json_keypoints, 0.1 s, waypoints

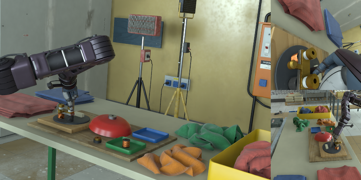R 496 -53 102, 19 -18 -97, 64 77 -1, 19, tips 13 17 105, 13 61 106, 6 36 62, -9 34 54, -18 33 49. Base. Camera -644 -1062 505, 84 51 -20, 53 -84 7
{"arm": {"points": [472.6, -32.0, 217.4, 483.1, -68.1, 101.8, 508.0, -38.4, 101.2], "thumb": [12.8, 17.3, 104.7], "index": [12.9, 61.1, 105.6], "middle": [5.5, 36.3, 62.1], "ring": [-8.7, 34.4, 54.2], "little": [-18.0, 33.0, 48.9]}, "base": [0.0, 0.0, 0.000]}

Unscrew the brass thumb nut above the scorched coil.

{"arm": {"points": [491.5, -19.5, 218.5, 479.1, -54.9, 102.9, 517.4, -46.3, 102.8], "thumb": [12.8, 17.4, 104.7], "index": [12.9, 62.6, 105.6], "middle": [5.5, 36.3, 62.4], "ring": [-8.7, 33.4, 55.4], "little": [-17.6, 33.2, 49.4]}, "base": [0.3, 0.0, 0.000]}
